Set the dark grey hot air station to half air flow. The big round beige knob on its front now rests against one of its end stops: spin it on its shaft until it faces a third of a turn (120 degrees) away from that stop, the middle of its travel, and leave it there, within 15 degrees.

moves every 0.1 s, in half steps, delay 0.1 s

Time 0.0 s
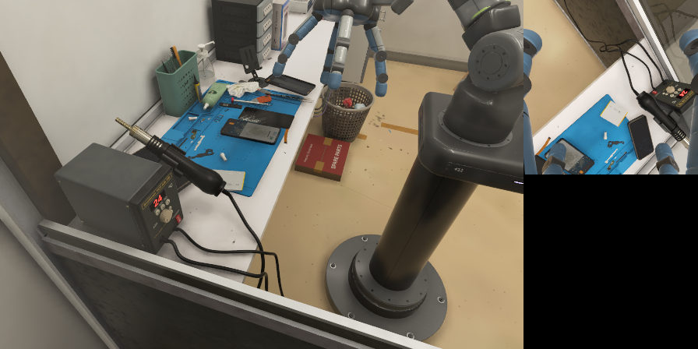C544 R529568378483589458402490517150t500414647i586500647m500586647r414500647e594532476

hold
R500502498502502502500t500506500i494500500m500494500r506500500
R499504494505506509500t500512500i489500500m500489500r511500500
R497508490508512515500t500511500i489500500m500489500r511500500
R498512486511518522500t500509499i490500499m500490499r510500499
R496516481515522528500t500506500i489500500m500489500r511500500
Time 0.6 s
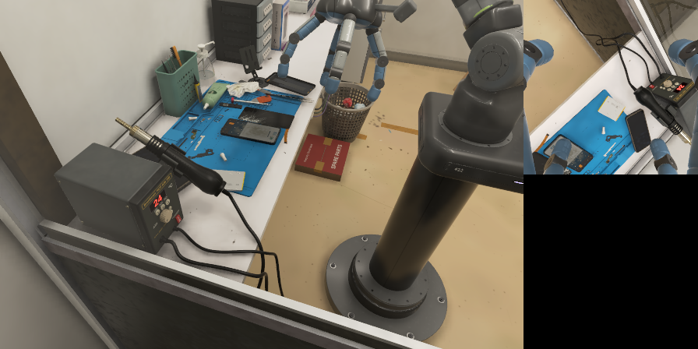C544 R528570377473589463405481523130t500427647i573500647m500573647r427500647e597528474

R497518479516522532500t500505500i489500500m500489500r511500500
R495518477518520535500t500505500i488500500m500488500r512500500
R493520477520518535500t500507500i489500500m500489500r511500500
R491522475521516537500t500508500i489500500m500489500r511500500
R491524475521512539500t500508500i488500500m500488500r512500500
